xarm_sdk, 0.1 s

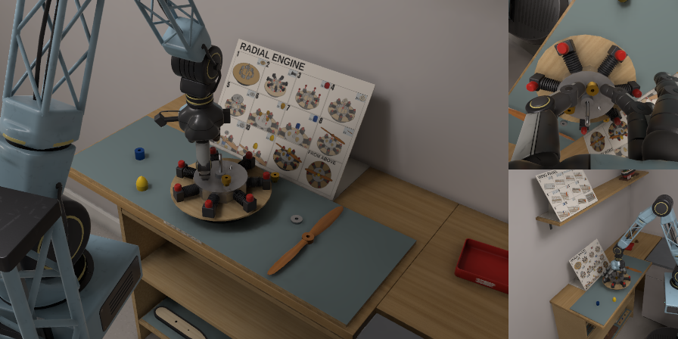R 547 -94 1014, 7 1 -100, 92 38 7, 25, tips 0 -26 176, 30 107 170, 0 22 178, -30 107 170. Base. Camera -526 -553 1844, 77 24 -59, 31 -95 1
arm.set_servo_cartesian([547.0, -94.4, 1014.5, 176.2, 1.1, 112.3])
arm.set_gripper_position(141)
arm.move_thumb(0.0, -26.3, 175.8)
arm.move_index(30.3, 107.2, 169.7)
arm.move_middle(0.0, 22.2, 177.7)
arm.move_ring(-30.3, 107.3, 169.7)
base.move(0.0, 0.0, 0.0)

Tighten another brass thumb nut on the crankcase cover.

arm.set_servo_cartesian([546.8, -94.4, 1014.4, 177.1, 2.4, 136.3])
arm.set_gripper_position(88)
arm.move_thumb(0.0, -20.3, 174.8)
arm.move_index(30.3, 122.2, 158.7)
arm.move_middle(0.0, 14.2, 175.7)
arm.move_ring(-30.3, 122.3, 158.7)
base.move(-0.1, 0.0, 0.0)
